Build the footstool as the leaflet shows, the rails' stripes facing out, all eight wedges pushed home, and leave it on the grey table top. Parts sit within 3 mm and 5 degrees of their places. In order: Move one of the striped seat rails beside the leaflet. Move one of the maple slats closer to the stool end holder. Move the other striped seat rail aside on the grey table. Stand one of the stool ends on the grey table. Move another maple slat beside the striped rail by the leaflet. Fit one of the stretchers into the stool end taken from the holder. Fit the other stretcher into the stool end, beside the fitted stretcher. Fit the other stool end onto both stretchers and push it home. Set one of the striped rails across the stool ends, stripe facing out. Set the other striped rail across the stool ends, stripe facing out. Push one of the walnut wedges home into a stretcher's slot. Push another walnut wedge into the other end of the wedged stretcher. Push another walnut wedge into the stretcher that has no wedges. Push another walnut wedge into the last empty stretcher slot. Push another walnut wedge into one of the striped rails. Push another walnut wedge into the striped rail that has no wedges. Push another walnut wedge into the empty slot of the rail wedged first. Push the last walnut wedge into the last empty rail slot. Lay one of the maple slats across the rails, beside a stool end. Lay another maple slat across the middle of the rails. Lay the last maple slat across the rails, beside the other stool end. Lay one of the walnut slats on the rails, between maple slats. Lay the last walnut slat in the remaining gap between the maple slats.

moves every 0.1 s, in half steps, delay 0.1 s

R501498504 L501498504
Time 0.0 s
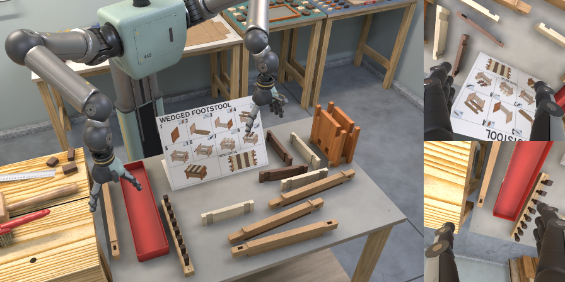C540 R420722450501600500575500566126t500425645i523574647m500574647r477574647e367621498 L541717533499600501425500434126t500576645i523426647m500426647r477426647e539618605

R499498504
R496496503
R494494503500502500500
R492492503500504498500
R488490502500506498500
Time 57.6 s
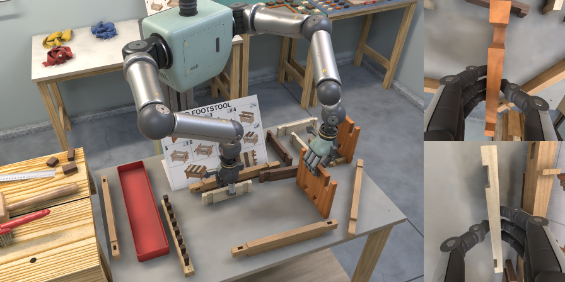C540 R507774500497600509467491594010t500486644i523514646m500514646r477514646e456662464 L587745497492600497592509538012t500515644i523485646m500486646r477486646e587647570

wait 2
Rt500513494i500492497m500492497r500493497
R500496500t500501500i500499500m500499500r500499500
Rt500499500i500501500m500501500r500501500
hold
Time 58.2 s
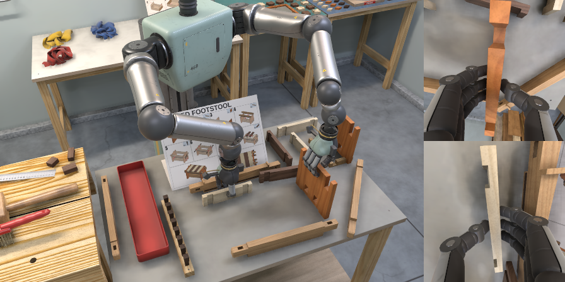C540 R507775500497600509467491594011t500485644i523514646m500514646r477514646e456663464 L588745497492600496592509538012t500515644i523485646m500486646r477486646e587647570

Rt500500499i500501500m500501500r500501500
R498494502i500501500m500501500r500501500
R498476502t500496500i500505500m500505500r500505500
R500460500t500493500i500506500m500506500r500506500
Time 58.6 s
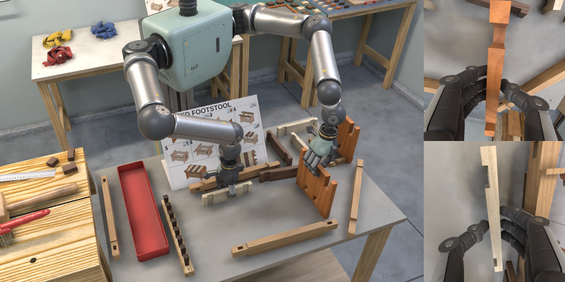C540 R507775500497600509467491594015t500483644i523516647m500516647r477516646e456663464 L588745497492600496592509538012t500515644i523485646m500486646r477486646e587647570

R500452500t500493501
R500458502t500496501
R500474502
hold
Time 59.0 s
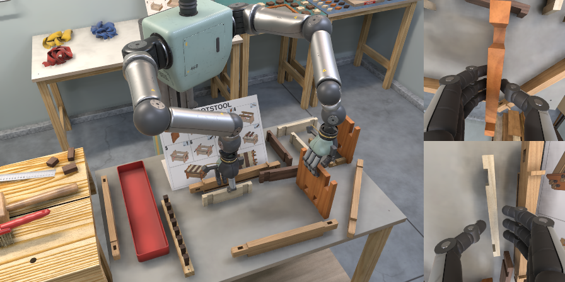C540 R507766500497600509467491594026t500477645i523521647m500521647r477521646e454657463 L587745497492600496592509538012t500515644i523485646m500486646r477486646e587647570

hold
hold
hold
R521492478502502498500t500498500i500502500m500502500r500502500e507488503
R546484456501502496500t500495500i500505500m500505500r500505500
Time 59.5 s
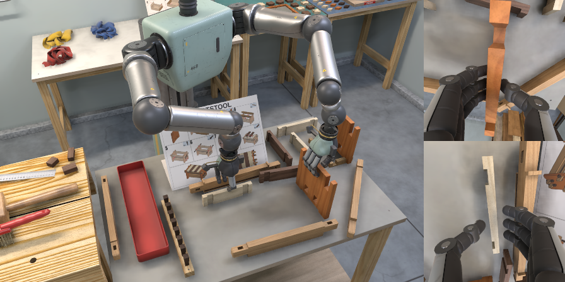C540 R507765500497600509467491594027t500476645i523522647m500522647r477522646e454657463 L588745497492600496592509538012t500515644i523485646m500486646r477486646e587647570

R565480437499502494500t500492500i500508500m500508500r500508500
R575478425499502492500
R583474420500502490500
R586472416500502488500
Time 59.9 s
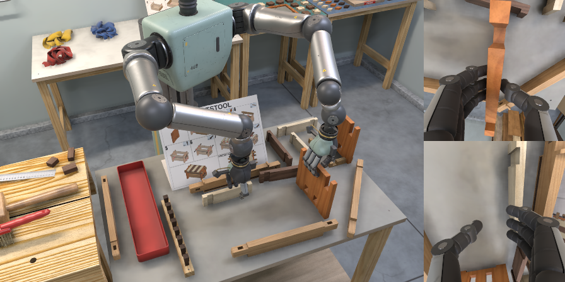C540 R520761487501600509468492594040t500470645i523528647m500528647r477528646e457654464 L588745497492600496592509538012t500515644i523485646m500486646r477486646e587647570

R584476416500502486500e532492511
R584476416500504486500 Le495506493
R586478416500504488500
R586482418500502488500
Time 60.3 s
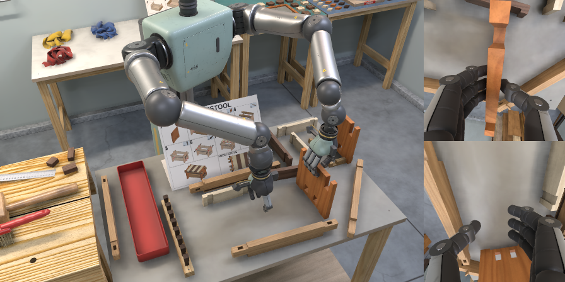C540 R538755468511599510469494595043t500469645i523530647m500530647r477530646e464652466 L587745497492600497592509538012t500515644i523485646m500486646r477486646e587647570

R579492423498502490500
R566502433499502492500
R544522457499502494500
R523538478
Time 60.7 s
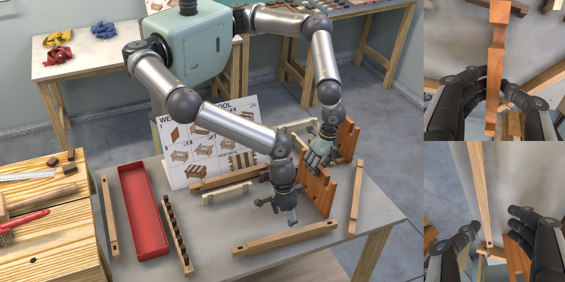C540 R555754451517598511470495595044t500468645i523530647m500530647r477530646e478656473 L588745497492600497592509537012t500515644i523485646m500486646r477486646e587646570

R505528493 Li500514494m500516493
R500510498
hold
hold
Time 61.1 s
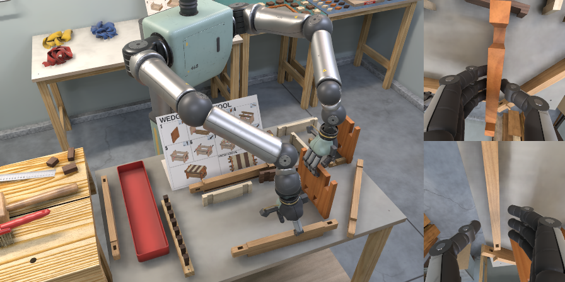C540 R559759447519598510470496595044t500468645i523530647m500530647r477530646e483661476 L588745497492600496592509537012t500515644i523486646m500486645r477486646e587646570

hold
hold
R497526505t500504500i500496500m500496500r500497500
R497552507500502498500t500505500i500494500m500495500r500495500
R497560507t500505500m500495500
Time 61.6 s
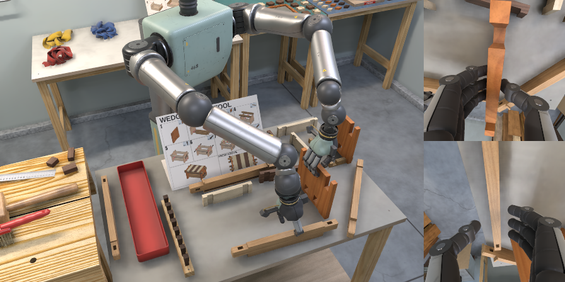C540 R559763448519598510471496595041t500470645i523528647m500528647r477529646e483665476 L588745497492600496592509538012t500515644i523486646m500486645r477486646e587647570

R498548502i500498500m500499500r500499500
R498536502t500510497i500495499m500495499r500496499
R498522502t500503500i500498500m500497500r500498500
R498510502t500505500i500495500m500494500r500494500
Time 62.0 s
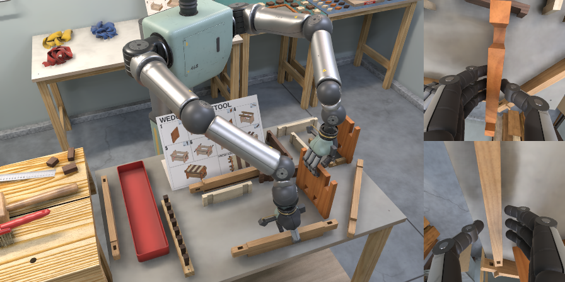C540 R559773448520598510471496596029t500477644i523523646m500524646r477524646e485671478 L588745497492600496592509538012t500515644i523486646m500486645r477486646e587646570

R496504503i500495500r500492501
R496502503t500504500i500495500m500495500r500494500
Rt500504500i500495500m500495500r500496500
Rt500504500i500495500m500495500r500499500
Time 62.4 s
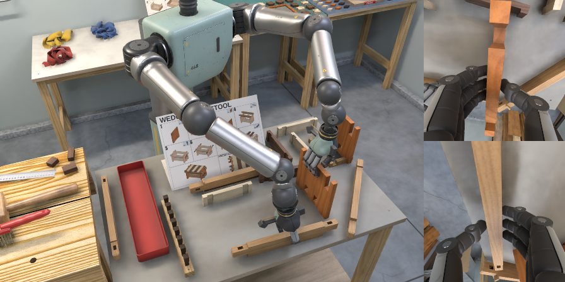C540 R559774448520598510471496596022t500479645i523519647m500519646r477518647e485671478 L588745497492600496592509538012t500515644i523486646m500486645r477486646e587646570

Rt500505499i500497499m500498499r500497499
Rt500516494i500492497m500492497r500491497
Rt500526487i500486494m500487494r500485494
Rt500524487m500487495r500486495
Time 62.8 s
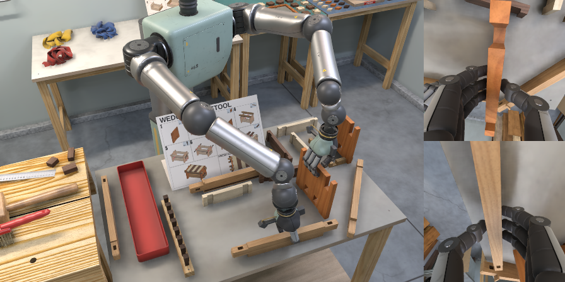C540 R559774448520598510471496596016t500483644i523517647m500517646r477517646e485671478 L588745497492600496592509538012t500515644i523486646m500486645r477486646e587647570

Rt500523488i500485494m500486495r500485495
Rt500522489i500486495r500486495
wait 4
R496496503
hold
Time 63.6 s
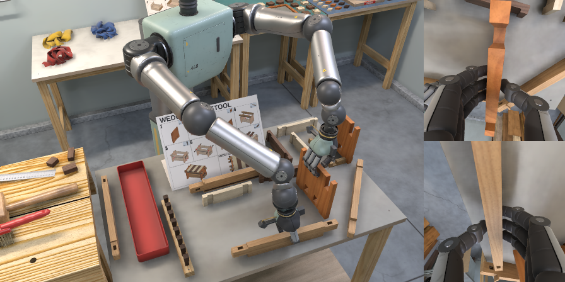C540 R558774448520598510471496596016t500483644i523517646m500517646r477517646e485671478 L588745497492600496592509538012t500515644i523486646m500486645r477486646e587646570

hold
hold
R494474503498498500500
R483454505496496501500
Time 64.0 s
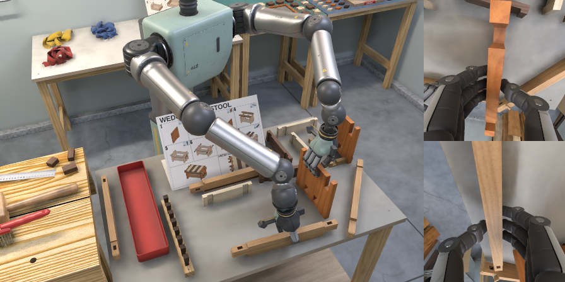C540 R558774448520598510471496596016t500483644i523517647m500517646r477517646e485671478 L588745497492600496592509538012t500515644i523486646m500486645r477486646e587646570

R449466508490492500500
R414492518486486500500e413464447
R406492535492486501500e412466457
R422480555500490502500e429470471
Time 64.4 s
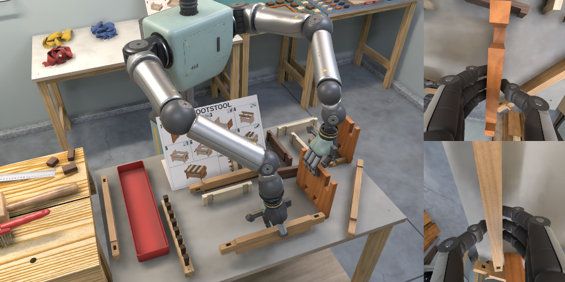C540 R543768452519598503463504593016t500483644i523517647m500517646r477517646e466661467 L587745497492600497592509538012t500515644i523486646m500486645r477486646e587647570

R455484572507496503500
R492494576512500502500
R514514563511500502500
R520524539506500501500
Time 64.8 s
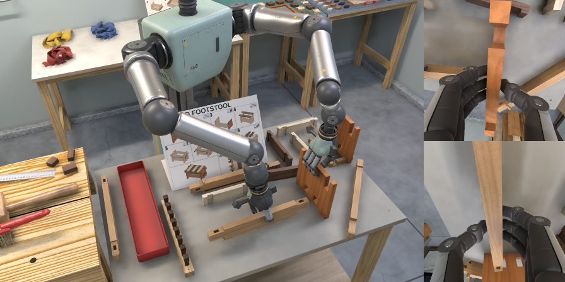C540 R539768467518598509462498592016t500483644i523517647m500517646r477517646e461660465 L588745497492600496592509538012t500515644i523486646m500486645r477486646e587647570

R513518518
R503504506
hold
hold
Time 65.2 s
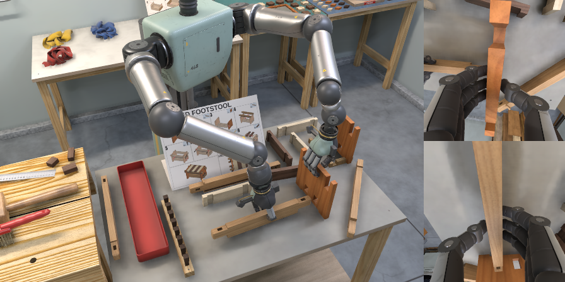C540 R541771469518598511462497592016t500483644i523517647m500517646r477517646e463662466 L588745497492600497592509538012t500515644i523486646m500486645r477486646e587646570

hold
hold
R500498502
R502498502
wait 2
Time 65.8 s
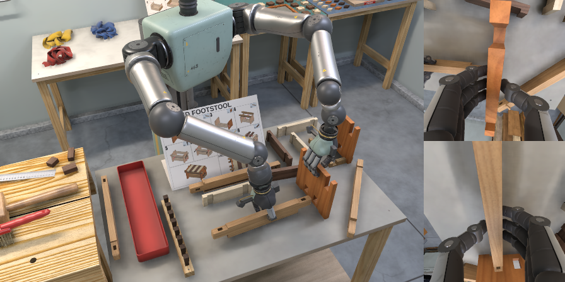C540 R541771469518598511462497592016t500483644i523517647m500517646r477517646e463662466 L588745497492600497592509538012t500515644i523486646m500486645r477486646e587647570

hold
R509504507
R518512511502500502500
R520512513
R518508509
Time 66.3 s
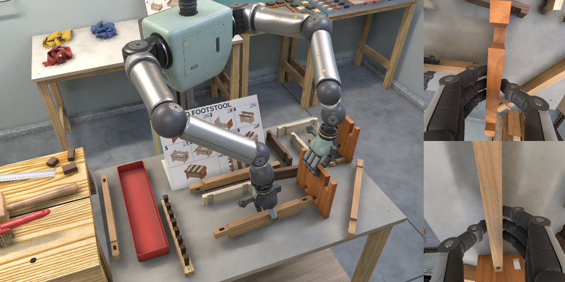C540 R543772470518598512462496592016t500483644i523517647m500517646r477517646e466664467 L587745497492600497592509538012t500515644i523486646m500486645r477486646e587647570

R513502508
R509500507
R507498505
R509496505
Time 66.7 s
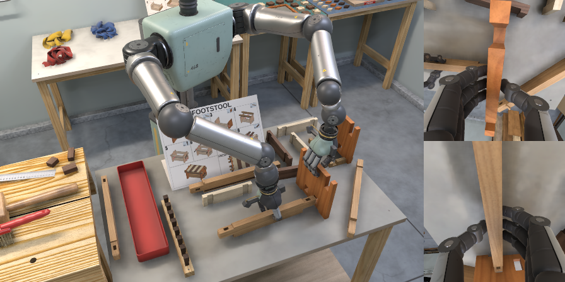C540 R547774471517598512462496592016t500483644i523517647m500517646r477517646e469665468 L588745497492600496592509538012t500515644i523486646m500486645r477486646e587646570

R509496505
R509498505
hold
hold
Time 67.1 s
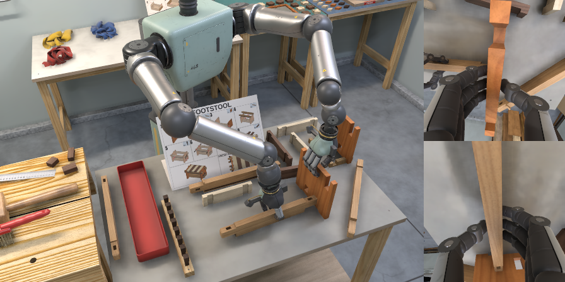C540 R549774472517598512462496592016t500483644i523517647m500517646r477517646e471665469 L588745497492600496592509538012t500515644i523486646m500486645r477486646e587647570

R498496502
hold
R500496502
R507498505t500521490i500485494m500487495
R515498508
